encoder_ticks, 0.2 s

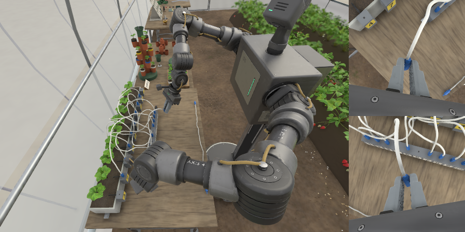R joints 112 5 -113 110 -57 -12 -13, 529 4 237, 39 20 -90, 45 -89 0, 12. L joints 114 49 -124 85 -58 22 -105, 600 398 240, 17 -25 -95, -82 -58 0, 11. Torso joints 778. Base. Camera 474 627 884, 1 -66 -75, -100 3 -4
3320,2102,763,3295,1395,1915,1899,12,3346,2609,633,3020,1388,2302,850,11,778,0,0,2048

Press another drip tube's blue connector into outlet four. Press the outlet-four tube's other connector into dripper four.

3296,2004,753,3216,1364,1805,2023,0,3265,2627,690,2903,1506,2312,873,0,778,0,0,2048
